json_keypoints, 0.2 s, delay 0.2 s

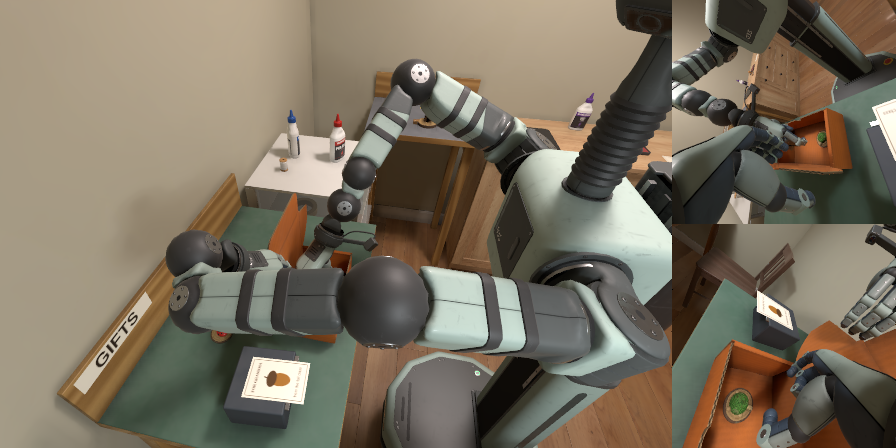R 488 46 104, -1 1 -100, 57 82 0, 31, tips 13 9 91, 13 69 91, 5 36 62, -9 34 55. L 558 143 207, 20 -17 -96, 69 72 2, 57, tips 13 -5 105, 18 -74 105, 4 -74 105, -10 -75 102. Base. Camera 355 496 714, 14 -73 -67, -98 -20 1
{"right": {"points": [488.5, 45.2, 224.4, 473.2, 24.9, 104.4, 502.5, 66.8, 104.5], "thumb": [12.9, 9.2, 91.1], "index": [12.7, 69.4, 91.2], "middle": [5.2, 36.5, 62.1], "ring": [-8.6, 34.2, 55.3]}, "left": {"points": [533.5, 163.0, 322.6, 584.7, 170.8, 207.7, 531.5, 115.0, 206.1], "thumb": [12.7, -4.7, 104.7], "index": [17.6, -74.4, 105.5], "middle": [3.5, -74.4, 105.3], "ring": [-10.4, -74.9, 102.1]}, "base": [0.0, 0.0, 0.000]}

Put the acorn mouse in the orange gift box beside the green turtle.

{"right": {"points": [488.1, 44.6, 224.4, 466.2, 14.6, 104.3, 509.0, 75.9, 104.4], "thumb": [14.8, -4.0, 103.9], "index": [14.5, 85.1, 104.6], "middle": [3.3, 55.3, 98.1], "ring": [-9.6, 40.9, 87.6]}, "left": {"points": [533.3, 162.9, 322.7, 584.5, 170.9, 207.8, 531.2, 115.0, 206.2], "thumb": [12.9, -4.0, 104.5], "index": [17.6, -75.0, 105.4], "middle": [3.5, -74.5, 105.2], "ring": [-10.4, -75.0, 102.2]}, "base": [0.0, -0.2, 0.000]}
